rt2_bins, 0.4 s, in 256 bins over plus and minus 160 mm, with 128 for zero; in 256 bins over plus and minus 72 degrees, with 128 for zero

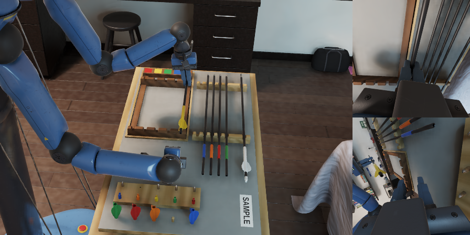R 530 -83 137, 0 85 -53, 0 -53 -85, 28. L 545 327 173, 14 0 -99, 99 0 14, 8. Base. Camera 626 -1285 1229, -6 79 -61, 100 9 1

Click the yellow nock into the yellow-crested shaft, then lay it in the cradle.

0 117 104 114 98 128 128 180 128 128 128 128 128 128 255 128 128 128
